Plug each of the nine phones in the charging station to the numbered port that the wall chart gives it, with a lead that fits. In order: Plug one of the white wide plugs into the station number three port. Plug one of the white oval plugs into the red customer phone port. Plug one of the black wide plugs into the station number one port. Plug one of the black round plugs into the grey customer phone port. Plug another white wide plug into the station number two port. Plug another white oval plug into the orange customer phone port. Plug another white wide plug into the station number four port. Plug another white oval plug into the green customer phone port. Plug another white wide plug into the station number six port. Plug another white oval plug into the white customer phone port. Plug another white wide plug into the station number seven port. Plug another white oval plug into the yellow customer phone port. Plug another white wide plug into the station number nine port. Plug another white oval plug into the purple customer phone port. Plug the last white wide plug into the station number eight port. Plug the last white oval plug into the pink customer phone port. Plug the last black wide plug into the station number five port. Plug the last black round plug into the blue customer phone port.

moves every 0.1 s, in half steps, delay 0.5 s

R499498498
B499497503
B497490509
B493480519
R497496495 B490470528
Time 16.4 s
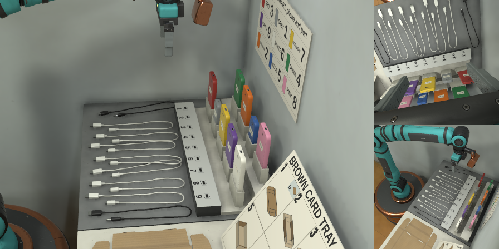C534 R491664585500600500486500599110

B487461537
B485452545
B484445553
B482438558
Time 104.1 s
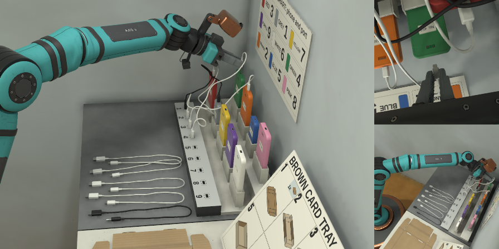C534 R547688610588545513486500599011

R499510498
R499508498
R499508498
R499510498
R499510498
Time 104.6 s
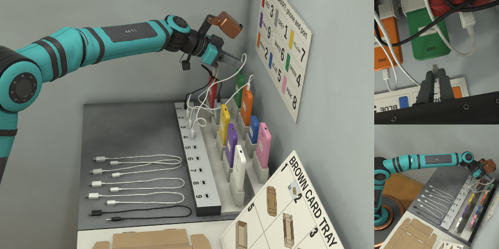C534 R547690610588545513486500599011

R499510498
R499510498
R500512497
R502514499
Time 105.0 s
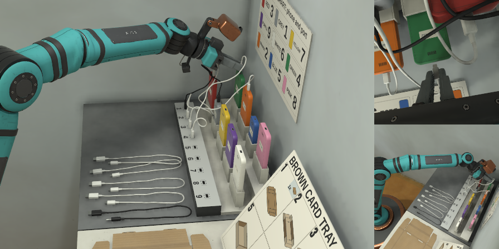C534 R547692610588545513486500599011

R502516499
R499514498
R499514498
R499498498500500500500
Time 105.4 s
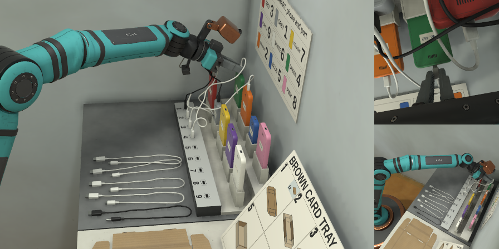C534 R547693610589545513486500599011

R502498499500500503500
hold
hold
hold
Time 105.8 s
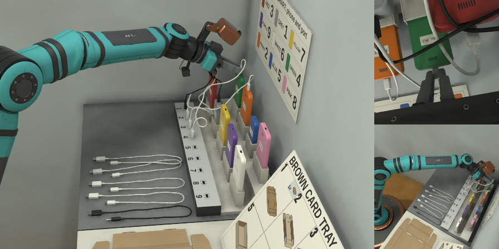C534 R547694610589544513486500599011

hold
R499498498500500500515
R499498498500502500513
R499498498
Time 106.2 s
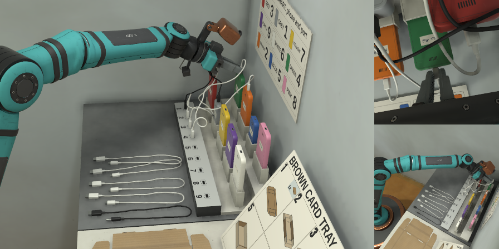C534 R547694610589544513486500599011

hold
R498496497
R482482495500500503500
R461464493
R439452489498500514500
R424454485497500527510
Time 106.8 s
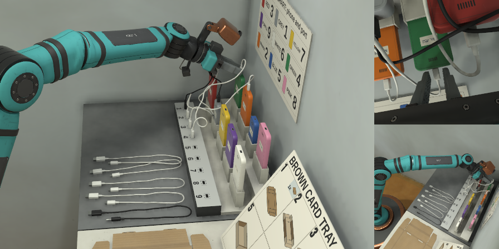C534 R547694610589545512487500599024

R419468481496500539500
R415486476494498543500
R413506466495498545500
R409524457492500545500
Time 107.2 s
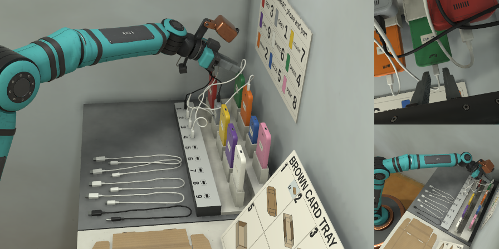C534 R542690610588547512487500599024

R406538449493500546500
R403546446492500545500
R405548444495500545500
R404548443494500543500
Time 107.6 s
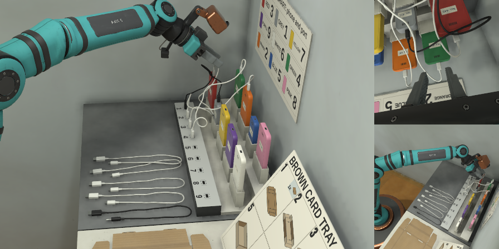C534 R527687606573567511486500599034

R405550444493500546500
R407552443493500546500
R411554445493500546500
R413556446492500545500
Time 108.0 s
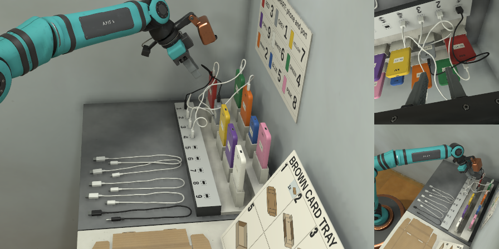C534 R510694597553584508486500599034

R416562446492500545500
R418562445492502545500
R418562445493502546500
R418562445493500546500
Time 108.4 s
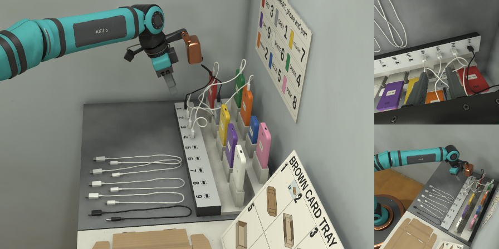C534 R493704588528596505486499599034

R421562446492500545500
R421562446492500545500
R421560446492500545500
R422558447494500543500
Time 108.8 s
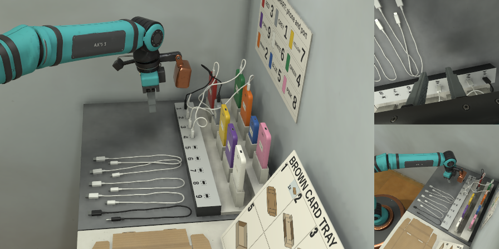C534 R478715579502600501486500599034

R430552452493500539500
R441544458494500533500
R457532469496500525500
R470522477495500518500
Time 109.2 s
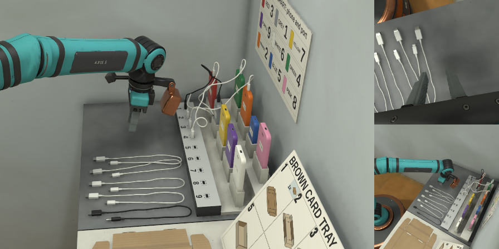C534 R464726570474597497486500599034

R482512485497500510500
hold
R498500497
hold
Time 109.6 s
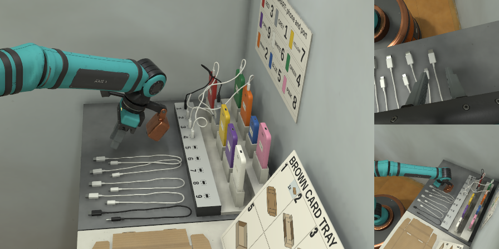C534 R452734562455589494486499599034

hold
R488512496500500500495
R476526497
R471534496
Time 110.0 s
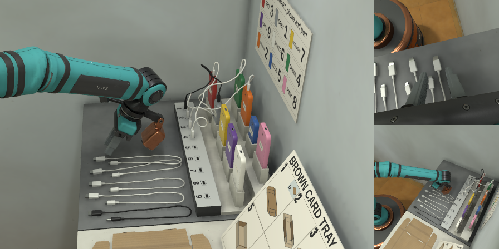C534 R450736561451587493486500599034

R476532497
R483526497
R490520497501498502500
R493512497
R499504498
hold
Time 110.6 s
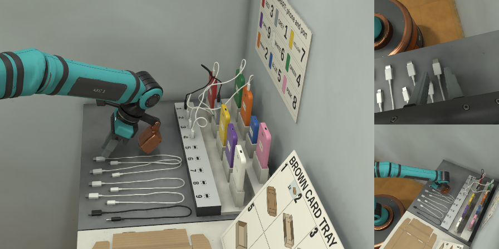C534 R447741560451587493486500599029

R499498498500500500471
R499498498
hold
hold
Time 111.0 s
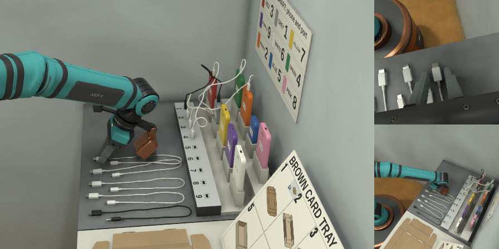C534 R445745560450586493485500599029

hold
hold
R507478500502500489500
R516458501504500478500
